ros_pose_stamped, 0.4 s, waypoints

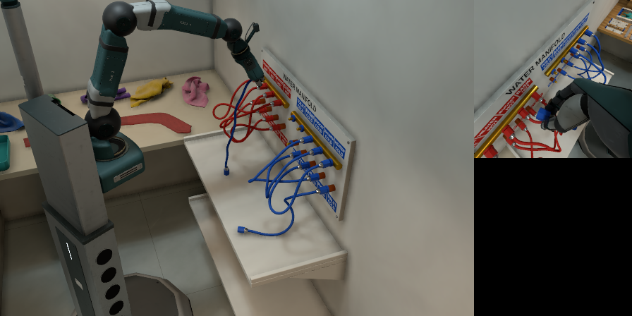R 591 -183 1230, 59 40 -70, -15 -80 -58, 15, tips 13 27 126, 22 58 126, 8 56 125. Base. Camera -603 -1246 2046, 58 56 -59, 70 -72 0
pose: {position: {x: 0.5907, y: -0.1834, z: 1.2304}, orientation: {x: -0.908, y: 0.164, z: -0.274, w: 0.272}}
gripper: {position: 0.0152}
thumb: {thumb_x: 0.0127, thumb_y: 0.0269, thumb_z: 0.1263}
index: {index_x: 0.0222, index_y: 0.0579, index_z: 0.1263}
middle: {middle_x: 0.0075, middle_y: 0.0562, middle_z: 0.1253}
base: {forward: 0.0000, left: 0.0000, turn_left: 0.000}

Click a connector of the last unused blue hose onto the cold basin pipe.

pose: {position: {x: 0.5568, y: -0.2540, z: 1.1054}, orientation: {x: -0.893, y: 0.232, z: -0.289, w: 0.256}}
gripper: {position: 0.0003}
thumb: {thumb_x: 0.0155, thumb_y: 0.0533, thumb_z: 0.1188}
index: {index_x: 0.0207, index_y: 0.0471, index_z: 0.1229}
middle: {middle_x: 0.0054, middle_y: 0.0424, middle_z: 0.1178}
